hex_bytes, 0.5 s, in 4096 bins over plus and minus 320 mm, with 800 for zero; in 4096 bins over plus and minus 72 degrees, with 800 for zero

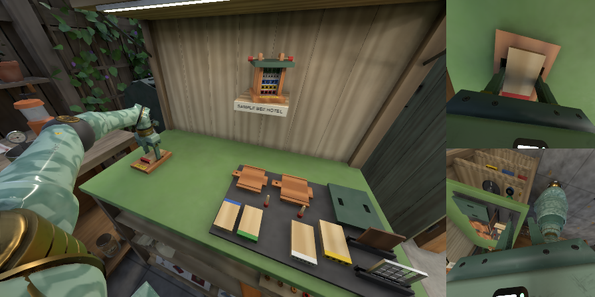R 560 299 -13, -38 88 27, 6 31 -95, 31. L -349 445 592, -1 100 0, 91 1 -41, 59. Base. Head 34 34. Camera 1338, 0 57 82, 100 0 0

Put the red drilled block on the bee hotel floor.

800800800800800800B8F7FC7FE805800800800529800800800800800
